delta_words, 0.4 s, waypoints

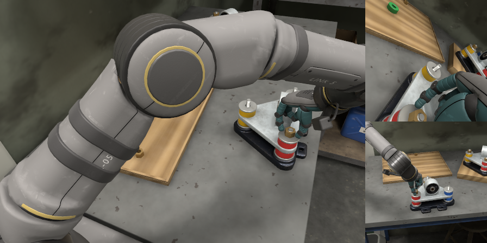R 199 420 424, 0 100 0, -47 0 88, 12, tips 7 22 105, 22 56 106, 5 38 59. Base. Camera 516, -4 67 74, 100 6 0

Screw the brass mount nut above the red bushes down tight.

R up 1 close 12t504517498i498483496m500500500 B500500500
